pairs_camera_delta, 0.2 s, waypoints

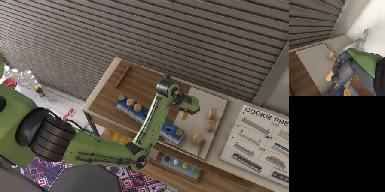R 190 61 1200, -2 48 88, 100 7 -1, 28, tips 15 24 124, 24 67 125, 6 67 126, -10 43 56. Base. Camera 1210, -4 -52 -85

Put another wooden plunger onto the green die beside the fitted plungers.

position x=-20 y=-12 z=-8 rotation rx=-0.1 ry=-1.9 rz=-3.0 grip=-15 thumb thumb_x=+0 thumb_y=+9 thumb_z=-2 index index_x=-1 index_y=-3 index_z=-1 middle middle_x=+0 middle_y=-7 middle_z=-2 ring ring_x=+0 ring_y=+0 ring_z=+0 | base forward=+0 left=+0 turn_left=+0.0
